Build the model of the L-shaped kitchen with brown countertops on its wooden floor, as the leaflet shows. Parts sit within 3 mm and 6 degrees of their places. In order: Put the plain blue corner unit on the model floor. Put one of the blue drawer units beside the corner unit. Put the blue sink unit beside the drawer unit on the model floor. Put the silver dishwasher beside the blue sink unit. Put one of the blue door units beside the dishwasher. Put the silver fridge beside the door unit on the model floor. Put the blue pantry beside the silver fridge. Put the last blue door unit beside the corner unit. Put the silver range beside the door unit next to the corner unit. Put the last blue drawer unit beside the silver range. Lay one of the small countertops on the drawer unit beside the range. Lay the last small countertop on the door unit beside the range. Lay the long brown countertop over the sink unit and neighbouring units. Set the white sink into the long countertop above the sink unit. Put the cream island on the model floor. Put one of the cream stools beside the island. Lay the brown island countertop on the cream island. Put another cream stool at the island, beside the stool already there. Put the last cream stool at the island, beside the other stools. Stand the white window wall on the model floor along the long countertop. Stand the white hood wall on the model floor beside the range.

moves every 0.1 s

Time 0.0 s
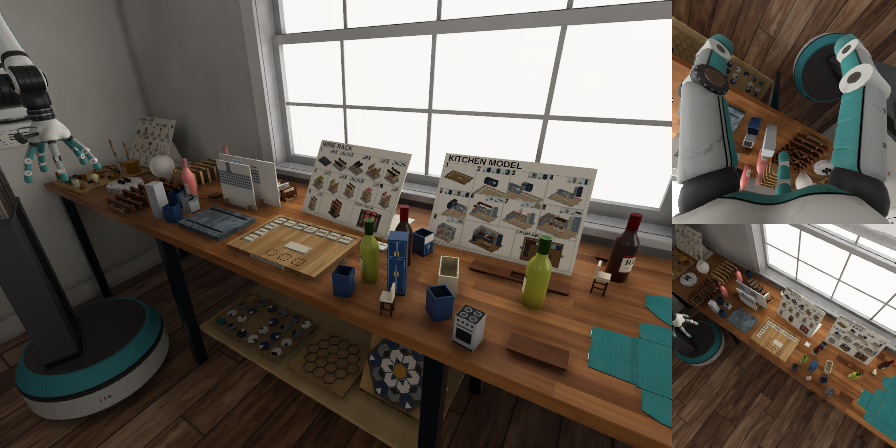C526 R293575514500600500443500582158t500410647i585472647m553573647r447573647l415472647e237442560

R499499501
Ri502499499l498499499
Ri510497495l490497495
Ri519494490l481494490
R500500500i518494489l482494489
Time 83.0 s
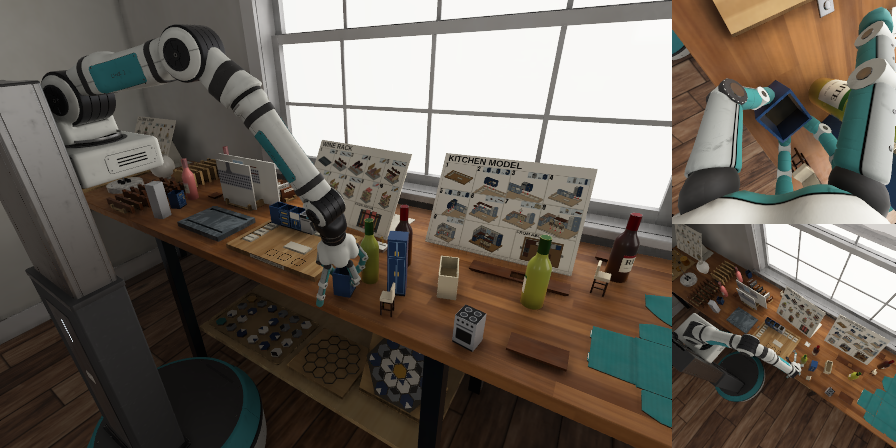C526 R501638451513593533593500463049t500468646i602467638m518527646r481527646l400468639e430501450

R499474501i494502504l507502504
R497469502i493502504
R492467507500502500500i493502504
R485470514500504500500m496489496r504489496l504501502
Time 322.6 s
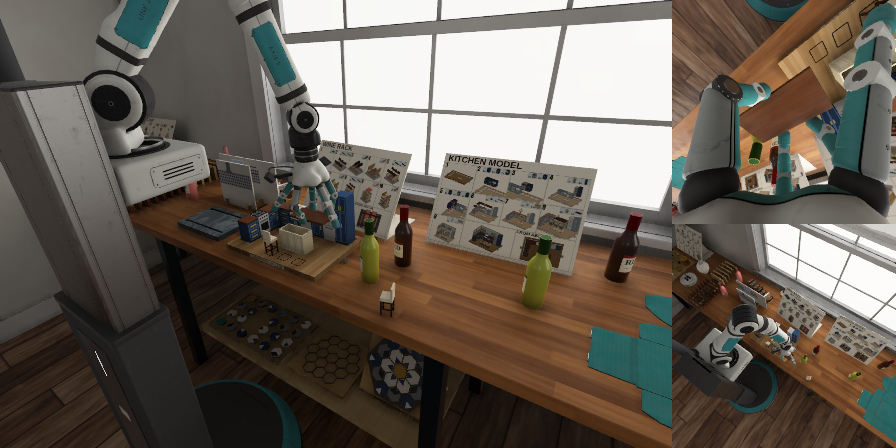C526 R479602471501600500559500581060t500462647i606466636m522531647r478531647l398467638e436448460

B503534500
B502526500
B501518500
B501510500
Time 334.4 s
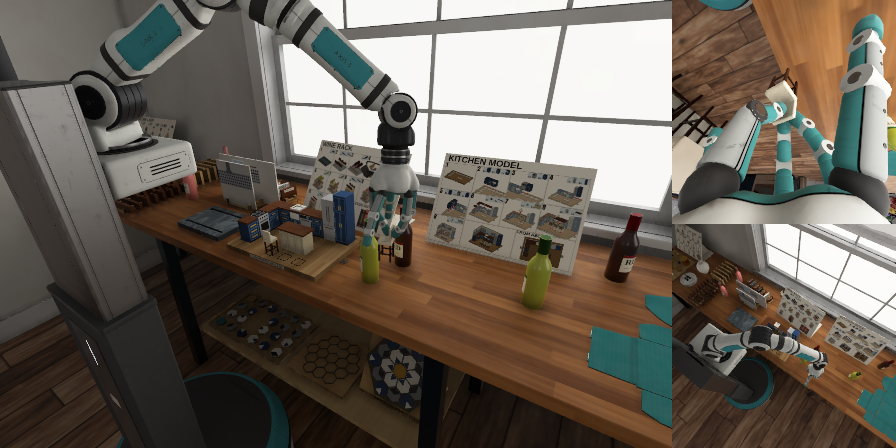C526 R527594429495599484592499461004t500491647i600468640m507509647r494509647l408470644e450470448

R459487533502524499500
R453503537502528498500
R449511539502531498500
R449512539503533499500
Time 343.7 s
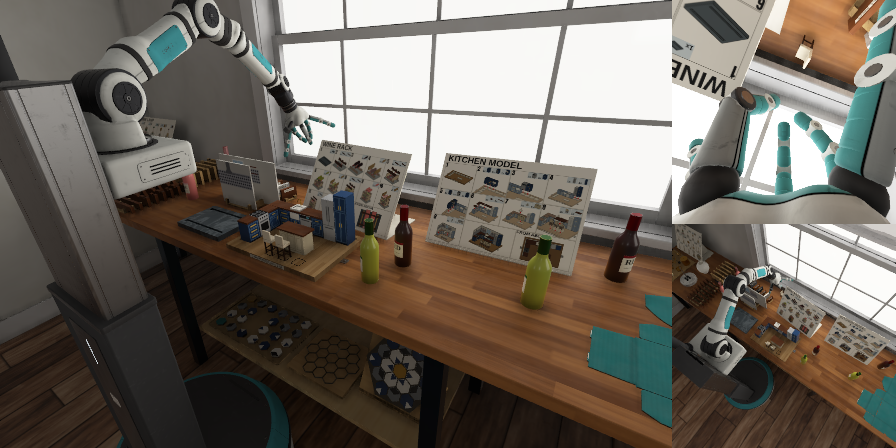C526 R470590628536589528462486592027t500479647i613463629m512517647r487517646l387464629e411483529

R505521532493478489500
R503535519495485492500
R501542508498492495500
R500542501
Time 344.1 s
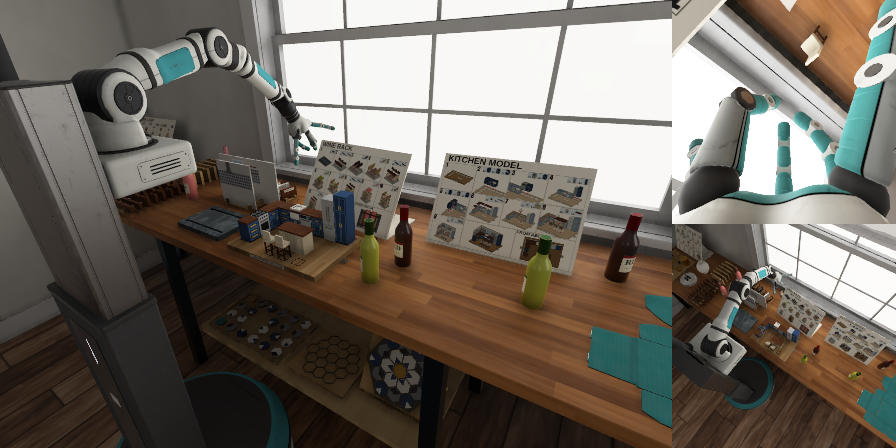C526 R472603638540587529440500580027t500479647i613463629m512517647r487517646l387464629e411501536

R500536497
R501526498
R500514498
R500505498
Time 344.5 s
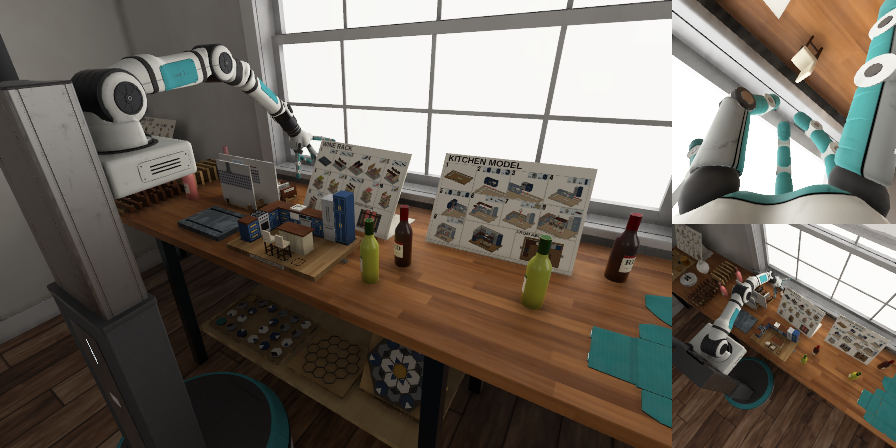C526 R472615638540587530440500580027t500479647i613463629m512517647r487517646l387464629e412510537

hold
hold
hold
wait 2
R501498497
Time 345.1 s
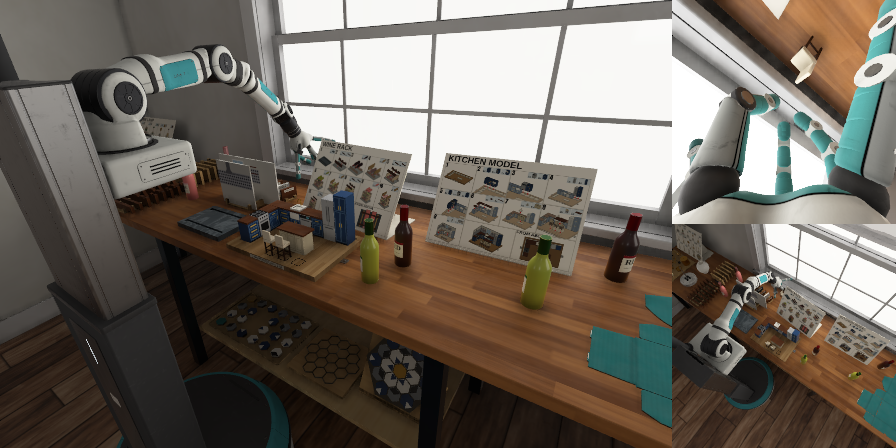C526 R472615638540586530440500580027t500479647i613463629m512517647r487517646l387464629e412510537

hold
hold
hold
R499508498500499500500
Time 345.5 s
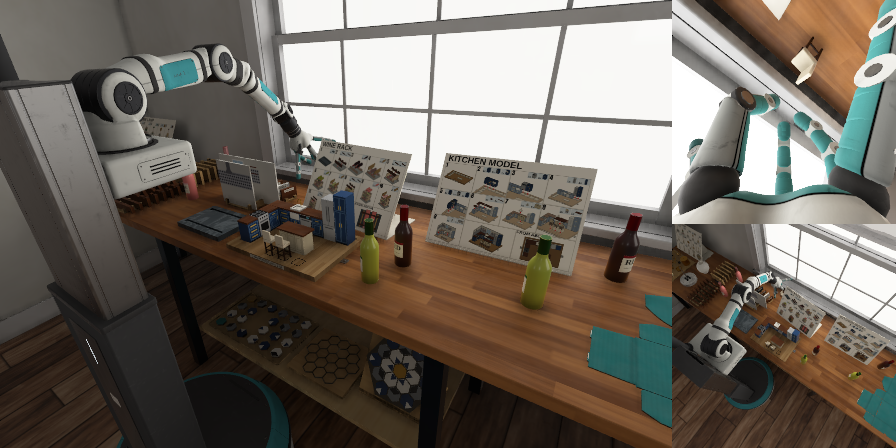C526 R472615638540586530440500580027t500479647i613463629m512517647r487517646l387464629e412509537

R499519497500498500500
R500528497499498500500
R501529497500498500500
R500528497
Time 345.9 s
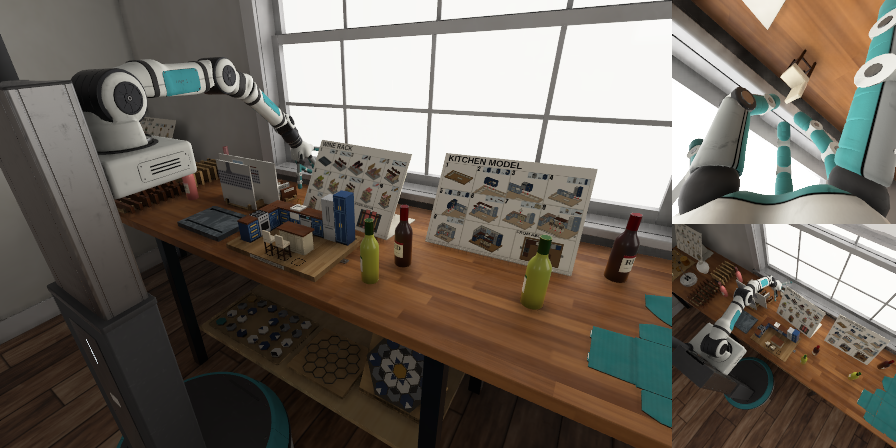C526 R472627637539587530438500578027t500479647i613463629m512517647r487517646l387464629e413518538

R500524498t500502500m499498500r501499500
R499518499t500505500m497496500r503497500
R499512498t500505500m497496500
R500506498t500505500m497495500r503496500
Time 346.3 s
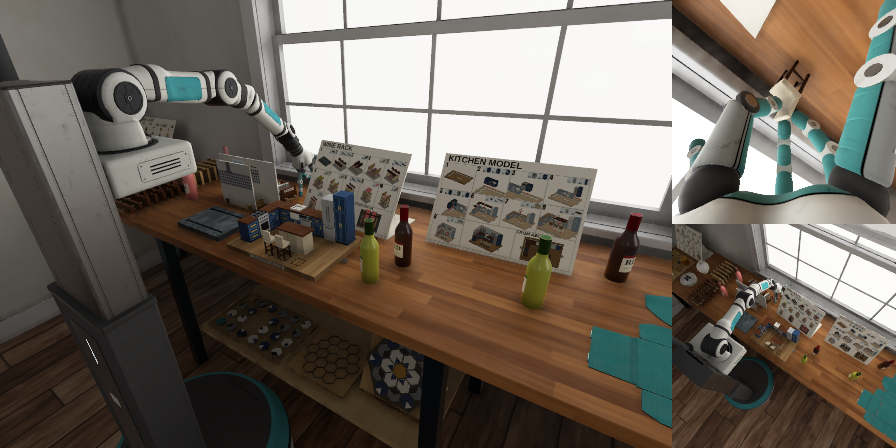C526 R472635637539587531438500578019t500483647i613463629m510514647r489515646l387464629e413526538

Rt500505500m497495500r503496500
Rt500505500m497495500r503496500
Rt500505500m496495500r503496500
Rt500505500m496495499r503496500
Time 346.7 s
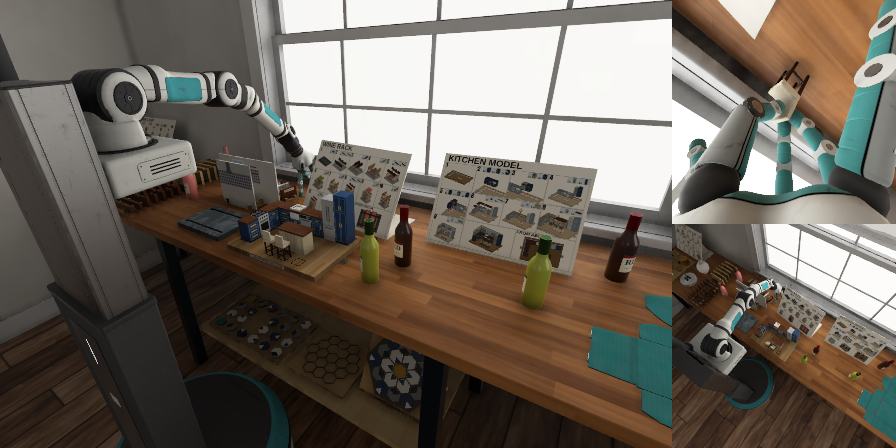C526 R472635637539587531438500578008t500489647i613463629m507509648r492511647l387464629e413527538

Rt500505500m495494502r503495500
Rt500502499m498498499r501498499
Rt500505497i499500501m496495495r503496497l501500501
Rt500508494i496501503m494492491r505494495l504501504
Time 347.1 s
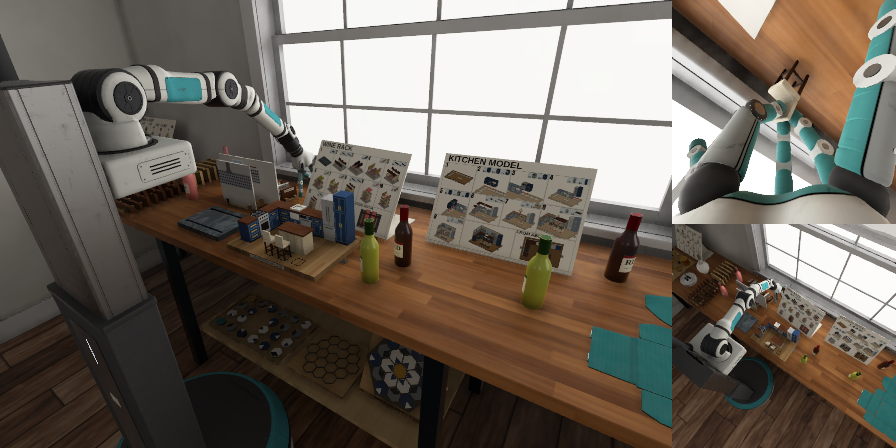C526 R472635637539587531438500578005t500490647i612463630m506508648r493509647l388464629e413527538

R500499499t500510494i494502505m494491492r506493495l506502505
Ri494502505l506502505
Ri494502505l506502505
R500497498i494502505l506502505
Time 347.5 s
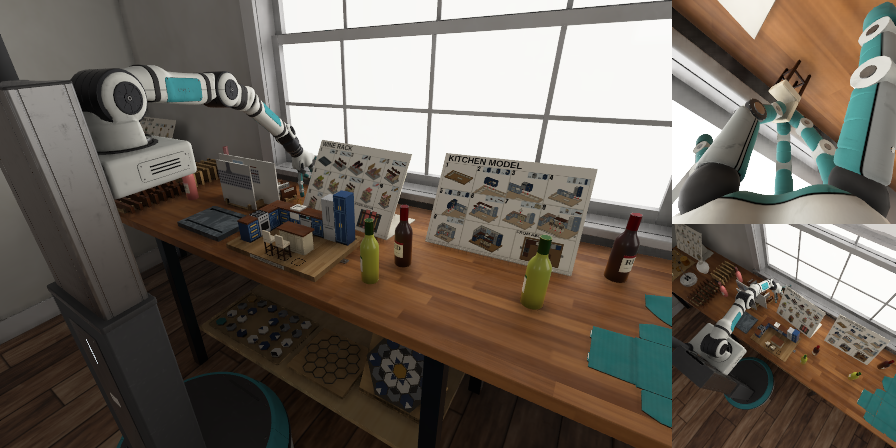C526 R472635637539587531438500578004t500491647i605466636m506508647r493509647l395466636e413527538

R500490498i494502504l506502504
R500481498i494502504l506502504
R500471498i494502504l506502504
R500463498i494502504l507502504
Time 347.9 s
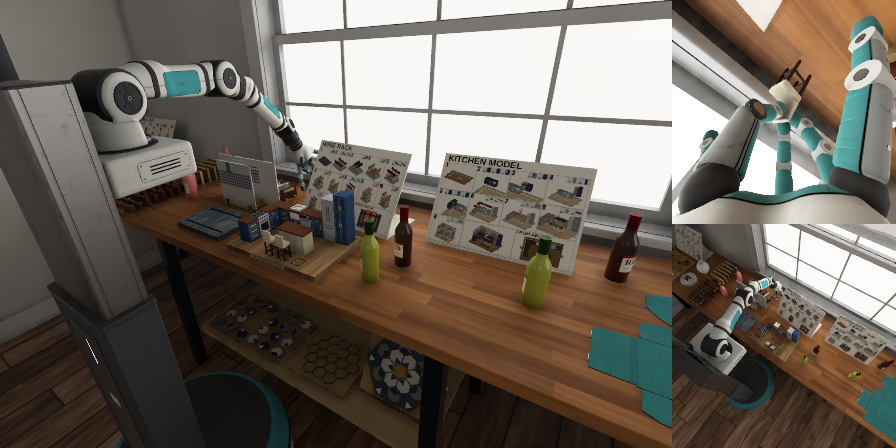C526 R472627637539586531438500578004t500491647i597468641m506508647r493509647l402468641e413520538

R500452499i494502503l507502504
R500445498
R500439498t500508495i497501501l504502502
R500437498i496501502
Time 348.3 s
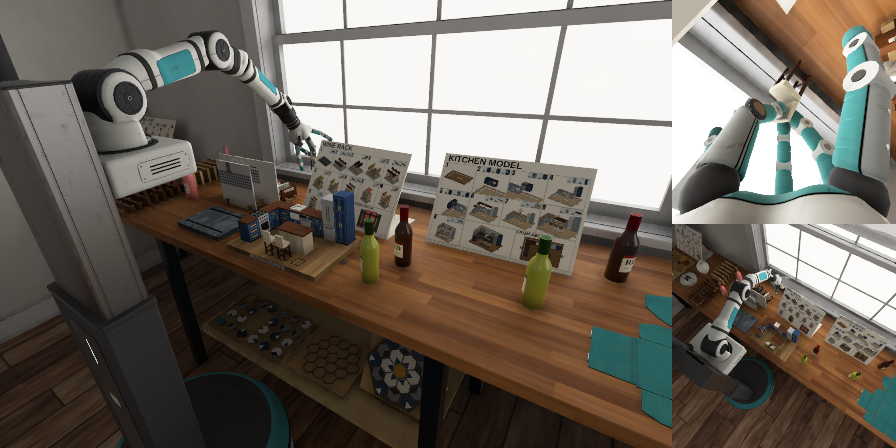C526 R472603637539586531438500578004t500491646i592470644m506508647r493509647l409471644e412501536

R500436498
R500438495500503502500
R500449482504511507500
R500463468508520512500
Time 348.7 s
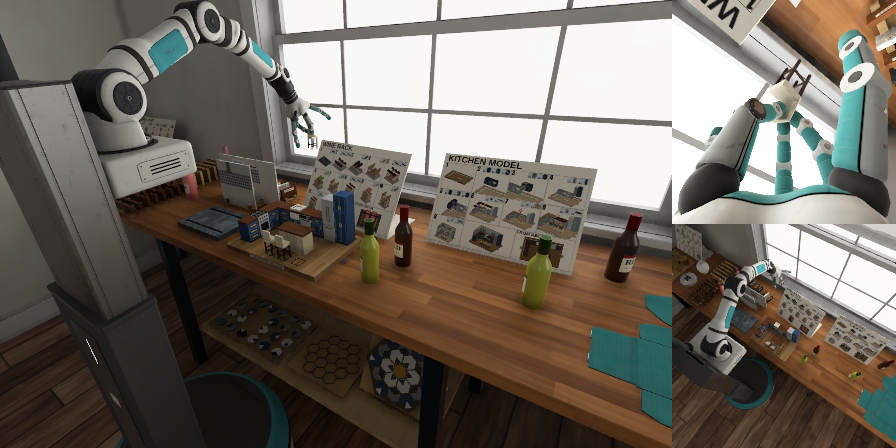C526 R471580632537588531447493585004t500491646i589471645m506508647r493509647l410471645e410483530

R500480454511527516500
R500494445512531518500
R499503442512534519500
R499505443511536521500
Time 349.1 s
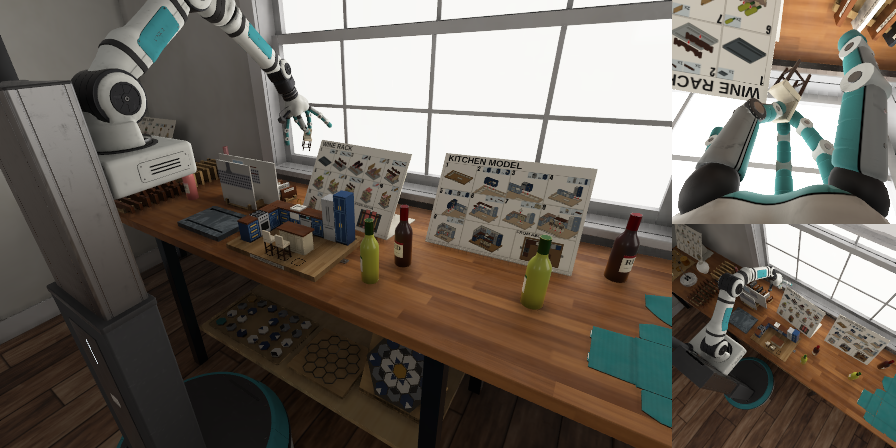C526 R471578610528591532496468595004t500491646i589471645m506508647r493509647l410471645e411466517

R499505446510537521500
R499504448509537521500
R499504450508537521500
R500504451508538521500
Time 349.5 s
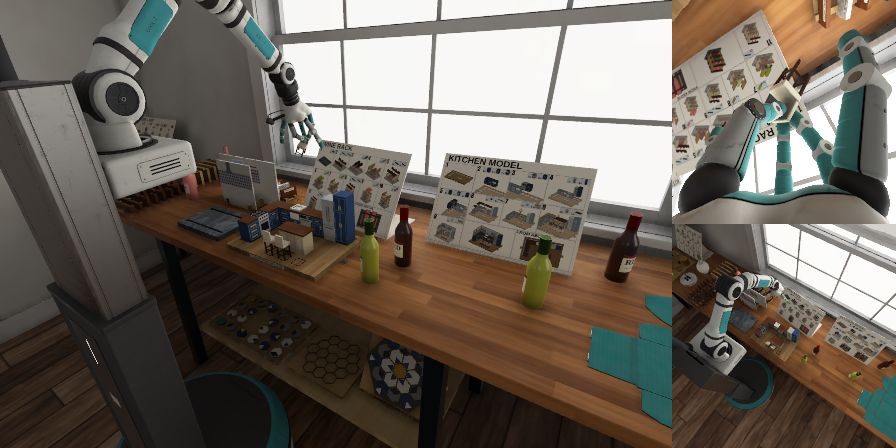C526 R469580589517593532556464575004t500491646i589471645m506508647r493509647l410471645e413456506

R500504452506538521500
R499503453505537521500
R499503454504537521500
R499504455503538522500
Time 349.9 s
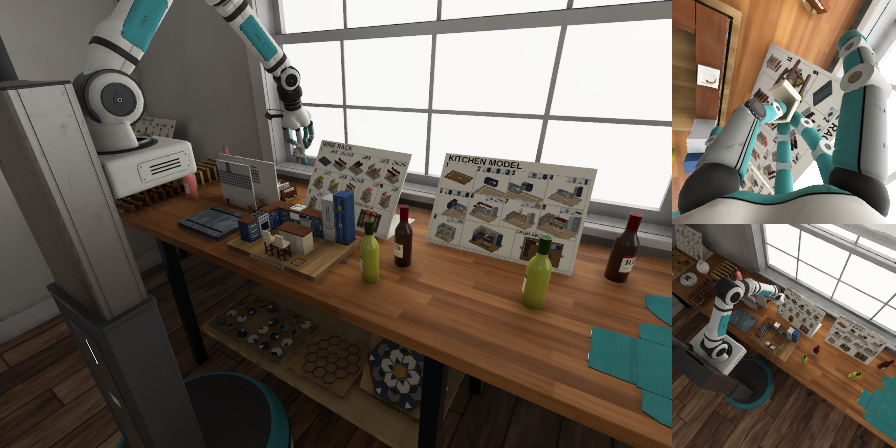C526 R469582569507594533595484528004t500491646i589471645m506508647r493509647l410471645e414451497

R499504455501538522500
R499503455500538521500
R499503455499538521500
R499504455498537521500
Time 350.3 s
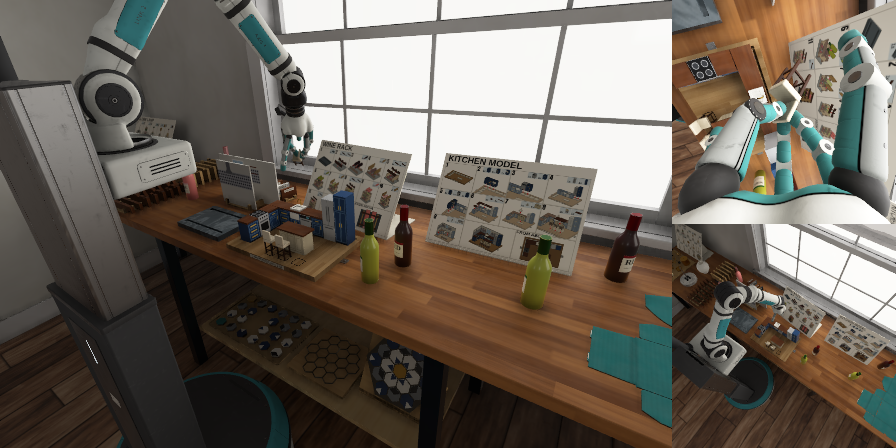C526 R468584550495594533595515472004t500491646i589471645m506508647r493509647l410471645e417448488

R499504455497537521500
R499504454496537521500
R499504454494537521500
R499504453493537521500
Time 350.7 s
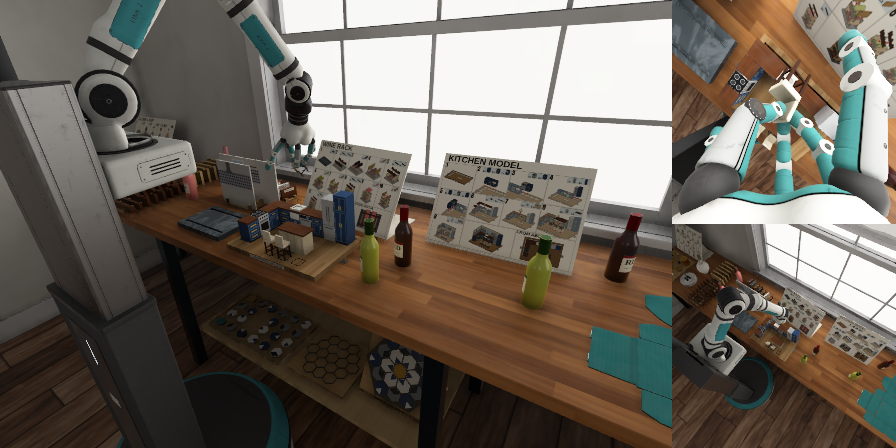C526 R467585531484593533557536426004t500491646i589471645m506508647r493509647l410471645e421447481

R498504452492537521500
R498504450491537521500
R498504448490537521500
R498505447489536521500
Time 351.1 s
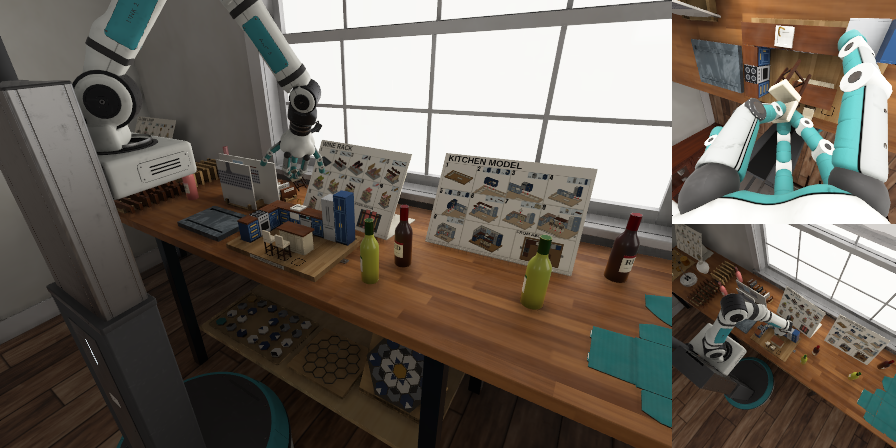C526 R466587509473590534496534406004t500491646i589471645m506508647r493509647l410471645e425448472

R498506444488536521500
R498509442487535521500
R498521447486532519500
R498536456487528517500
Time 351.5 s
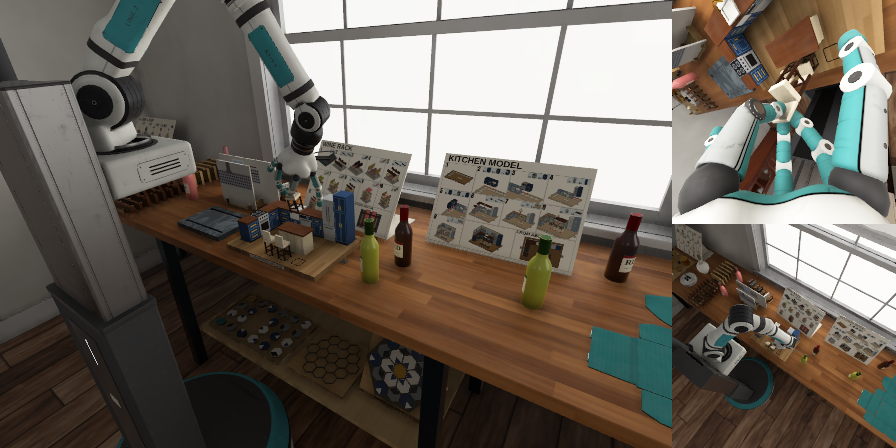C526 R464594486463587534444508418004t500491646i589471645m506508647r493509647l410471645e433452462

R499550474491517511500
R500557490496506504500
R499554499
R498547501
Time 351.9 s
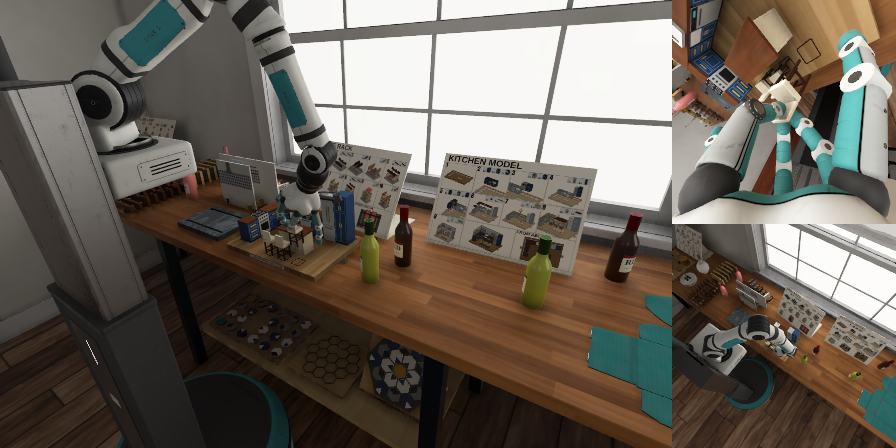C526 R464617482460585533435499424004t500491646i589471645m506508647r493509647l410471645e448468459

R498537501
R499527500
R499515499
R499506499
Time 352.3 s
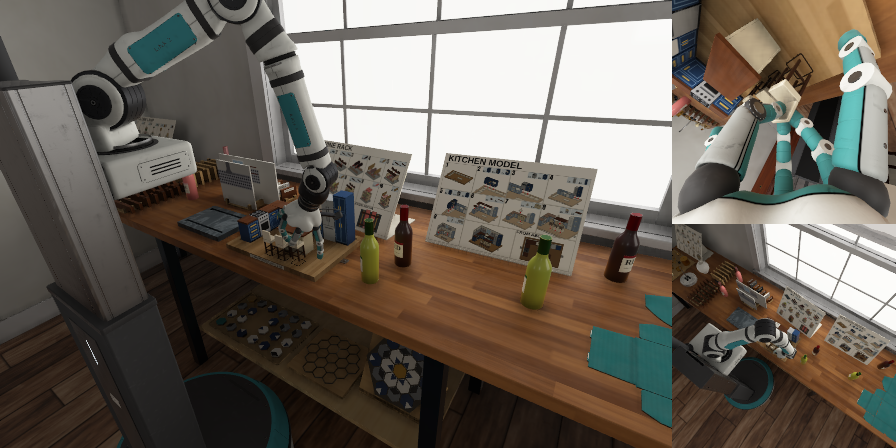C526 R464627482461586533435500424004t500491646i589471645m506508647r493509647l410471645e455477460

hold
R499499500
hold
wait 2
Rt500507496m494490494r505493495l501500501
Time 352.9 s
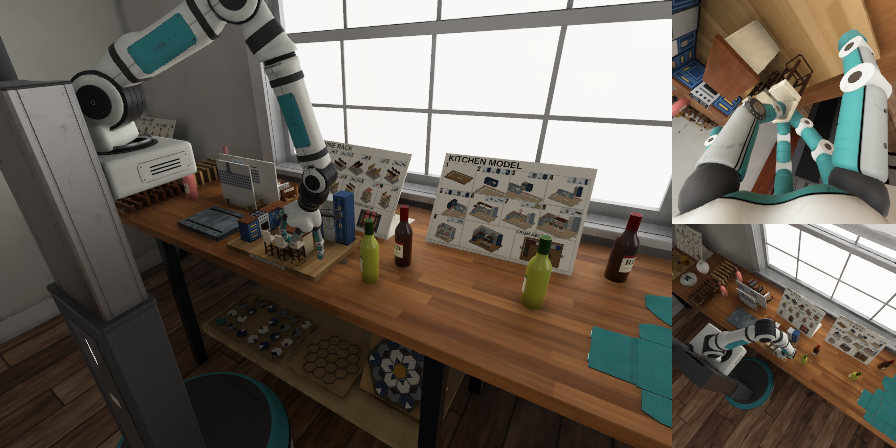C526 R464628482461586533435500424004t500491646i589471645m506508647r493509647l410471645e455478460

R498499500
R498499501
hold
hold
hold
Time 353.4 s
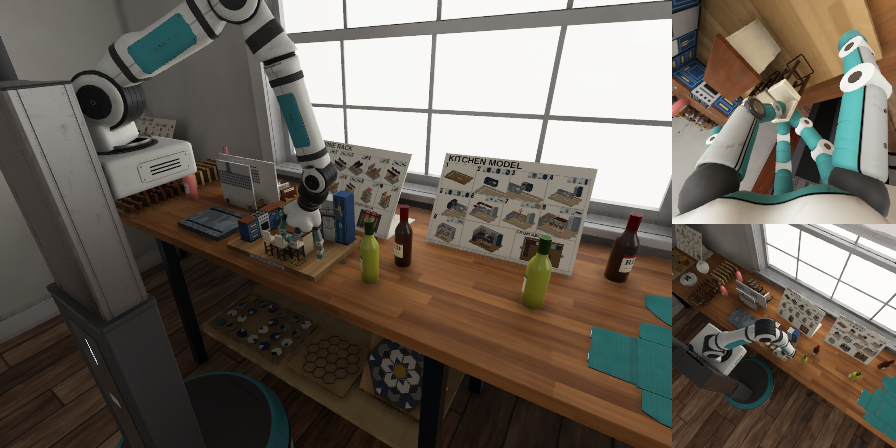C526 R464628482461586533435500424004t500490647i589471645m506507647r493508646l410471646e455478460

R499501500
R498503500
R498505500501501500500
R498505500
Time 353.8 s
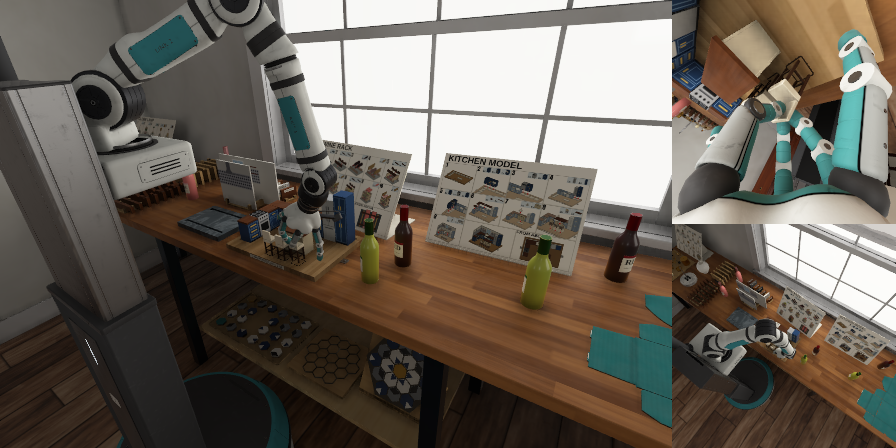C526 R464629482461586534435500424004t500490647i589471645m506507647r493508646l410471646e455479460

R498505499501500500500
R499504500
R499503500r504495496l500499499
hold
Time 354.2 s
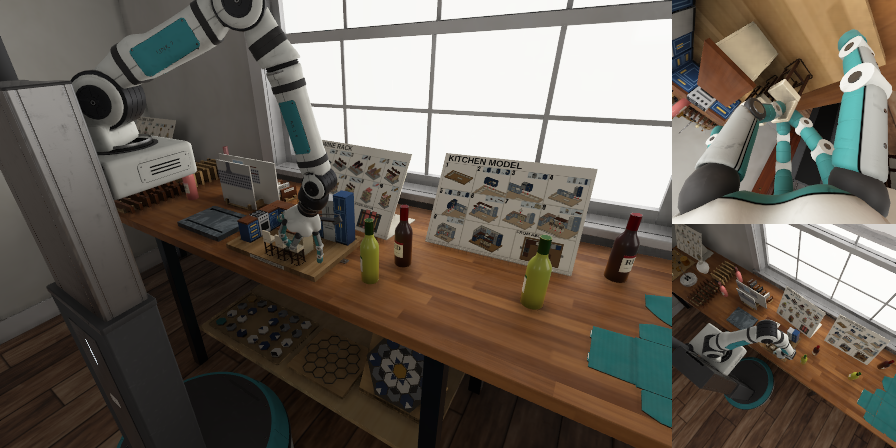C526 R464631482461585534435501424004t500490647i589471645m506507647r493508646l411471645e457481459

hold
Rt500506497m496493495r504496497
R499500500t500502499m499498498r501498499
Rt500499500m500501500r499500500l500500501
hold
Rt500499500m501500500r500501500
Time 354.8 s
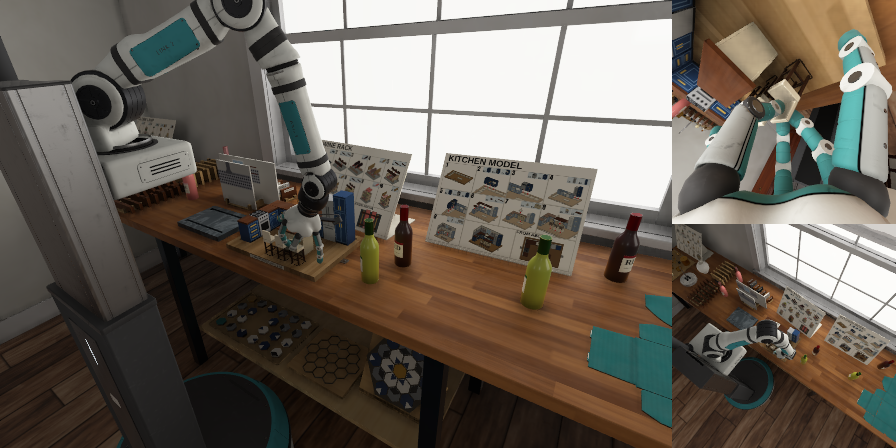C526 R464631482461585534435501424007t500488647i589471645m506508648r492509647l410470645e457481460

Rm501501500r500501500
Rt500497500m502502500r499503500
Rt500494499i508498496m504506499r497504500l493498496
Rt500496499i513496492r498503500l489497493
Rt500498500i516495490m502504500r499502500l488496492
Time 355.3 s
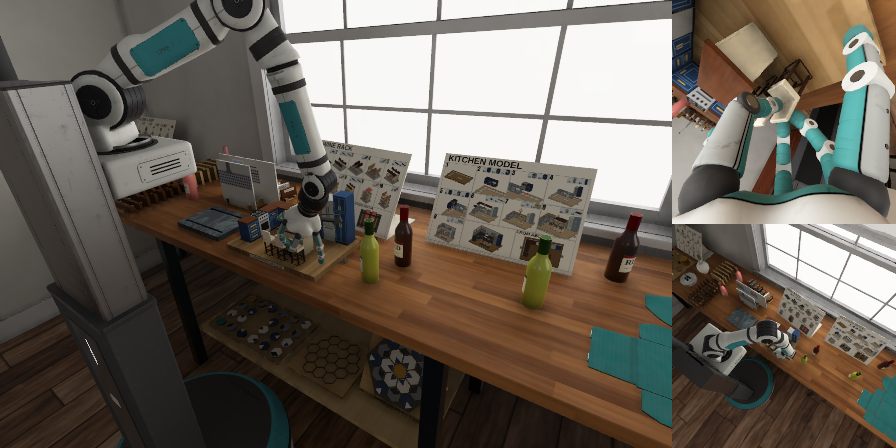C526 R464631482461585534435501424016t500483646i595469642m510512646r490513646l405469642e457481460

R499498499t500499500i513496491m501502500r500502500l487496491
R499492499t500498500i510497492m501502500r499502500l488496491
R499484500i508498494l490497492
R499479500
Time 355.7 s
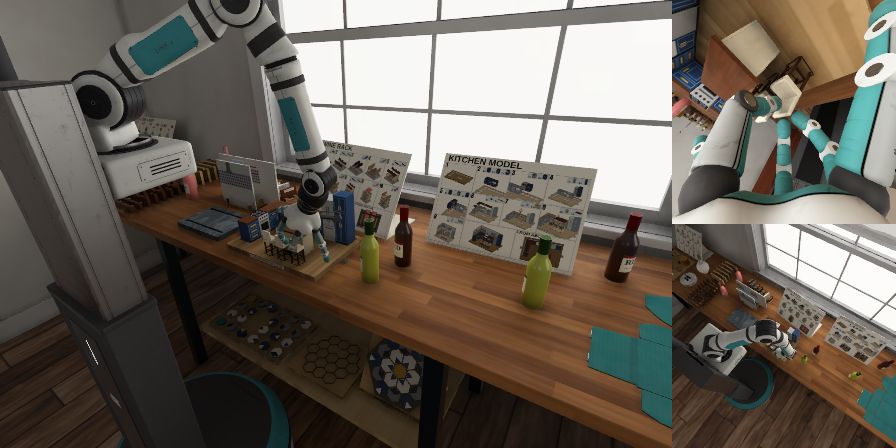C526 R464628482461585534435501424020t500482646i610464632m511515646r489515646l390464632e455478459

R498477500t500498500m501502500r499502500
R499475500r499502500
R499475500i500500499
R499483499
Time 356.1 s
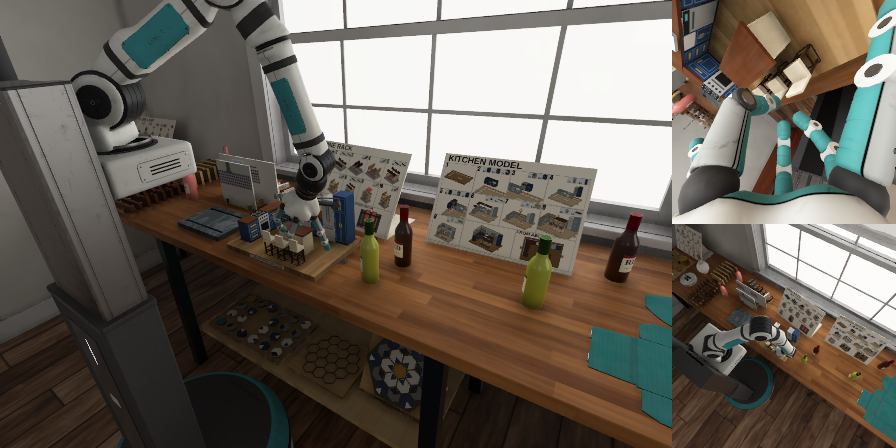C526 R464618482461586534435501424024t500480646i612464630m512516646r488516646l388463630e450470459

R499492499
R499498500
Ri500500501
hold
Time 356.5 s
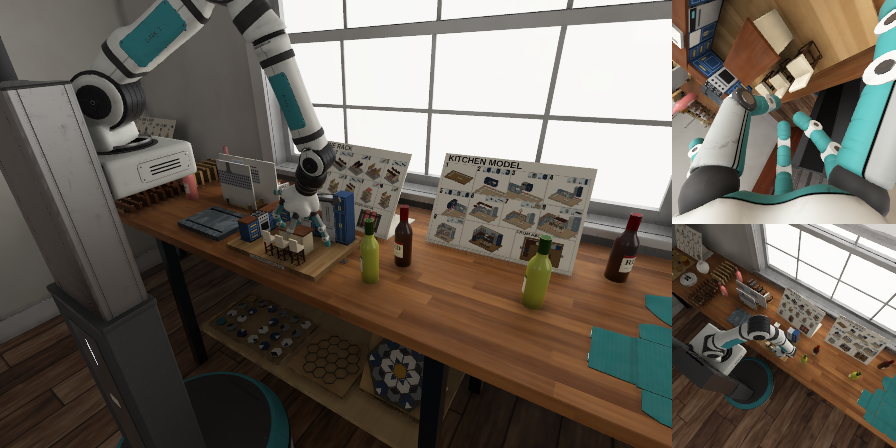C526 R464616482461586534435501424025t500480646i613464629m512517647r488517646l388463630e449469459

Ri500500501
R499498500t500499500m501501500r499501500
R499492499
R498485499i501499499
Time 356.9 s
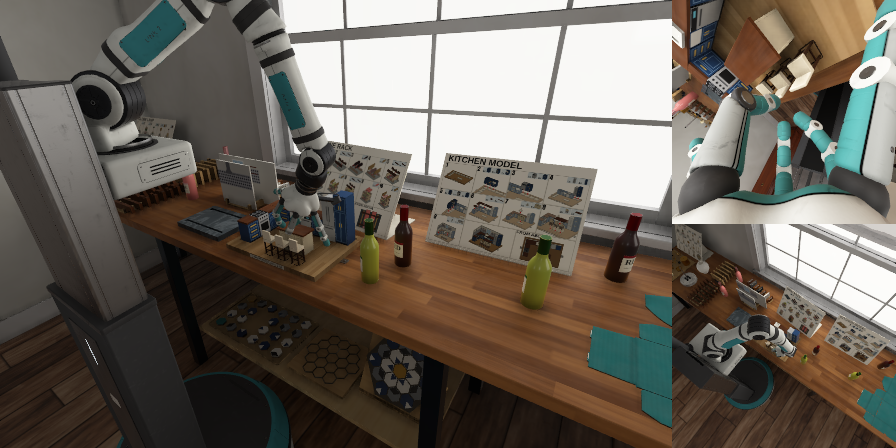C526 R464615482461585534435501424026t500479646i612464630m512517646r488517646l388463630e448468459

R499479500
R499476501500499499500
R497470505503492496500i501500499
R494466512506484493500
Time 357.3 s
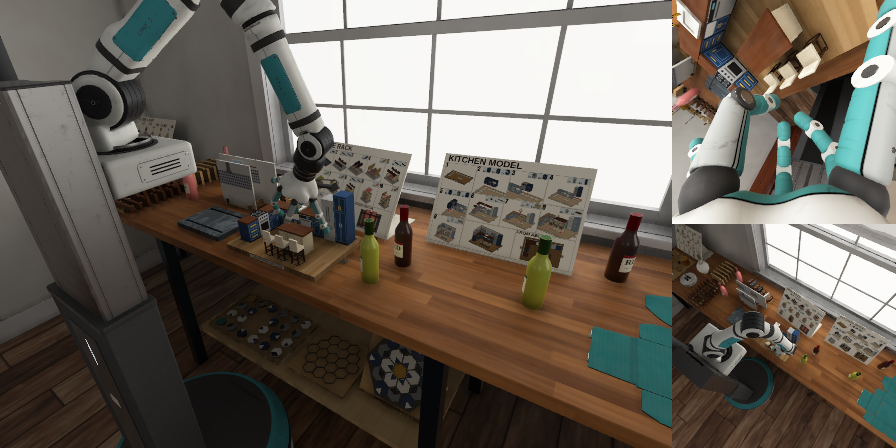C526 R463605483462586534439504421027t500479646i613463629m513518647r487518646l388463630e442460460

R489471525509474489500
R484480537511466485500
R482490542512462484500
R482496541511462485500
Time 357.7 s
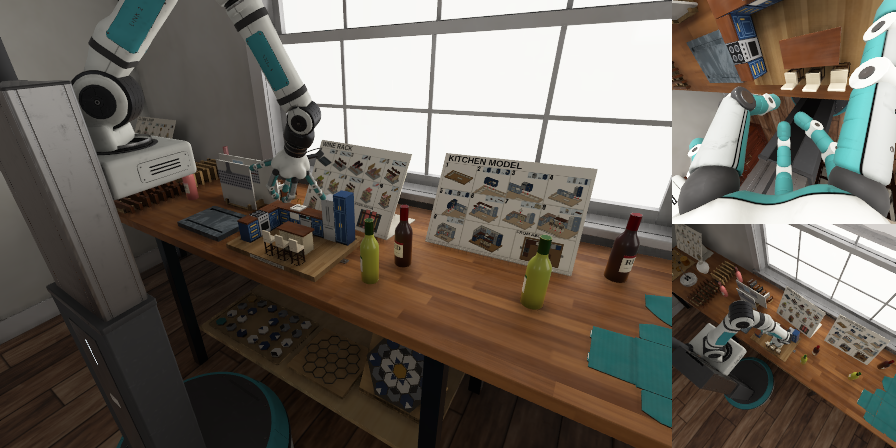C526 R458596497465589529483525405027t500479646i611464631m513518647r487518646l388463630e431452468

R484498539511462485500
R484498537511461486500
R484498535511460486500
R485499534511460487500
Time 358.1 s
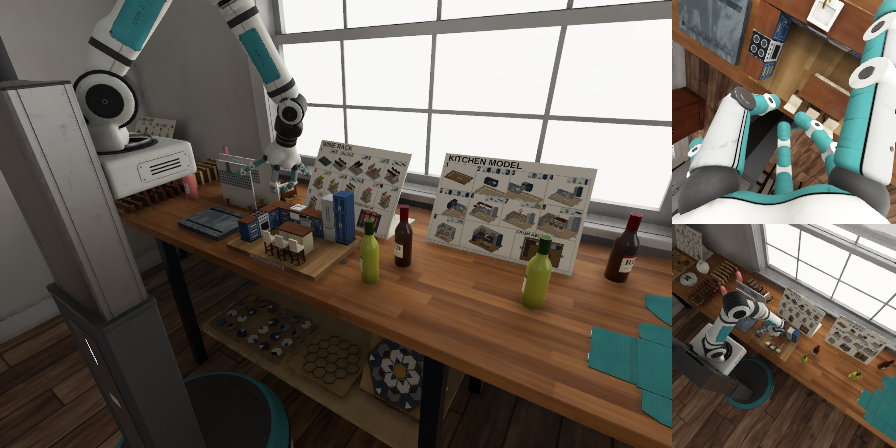C526 R452596514469592523544536418027t500479646i611464631m513518647r487518646l388463630e425449478

R485499533510461488500
R485498532509461488500
R486498531509460488500
R486498530509459489500
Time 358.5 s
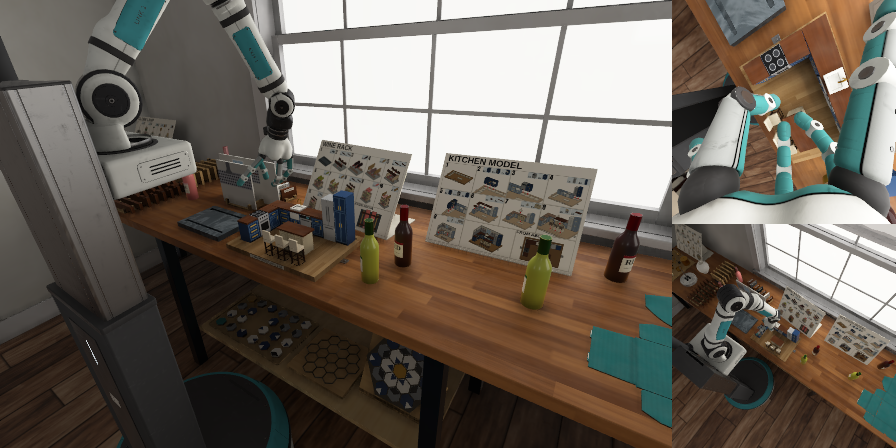C526 R446596528474595519588532463027t500479646i611464631m513518647r487518646l388463630e420449486

R486498530508459490500
R486499530507459490500
R486499529506459490500
R486498529506458491500
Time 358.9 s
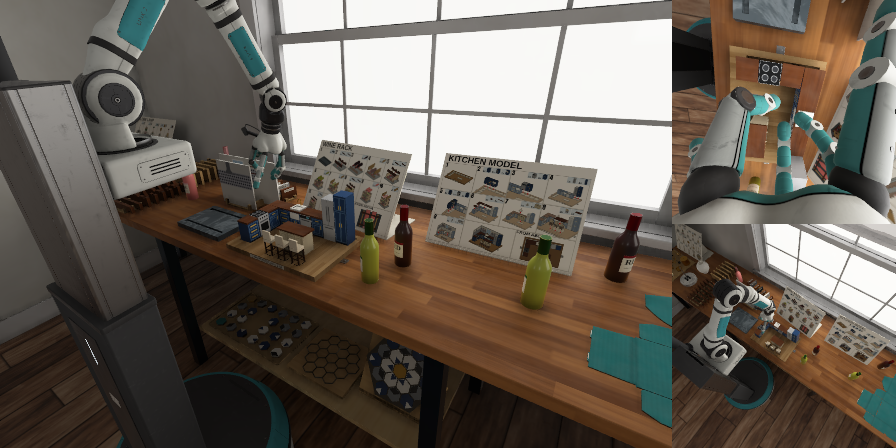C526 R440595541479597513595518525027t500479646i611464631m513518647r487518646l388463630e414449493

R486498529506458492500
R486499528505458493500
R487499528504458494500
R487498528504458494500
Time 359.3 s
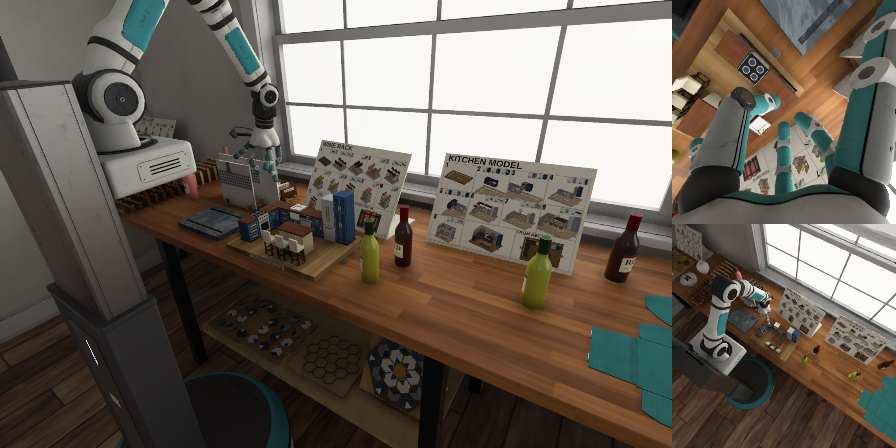C526 R434595554483598507563505578027t500479646i611464631m513518647r487518646l388463630e410451501

R486498528504458494500
R486498528503458495500
R486499528502458496500
R486499527502458496500
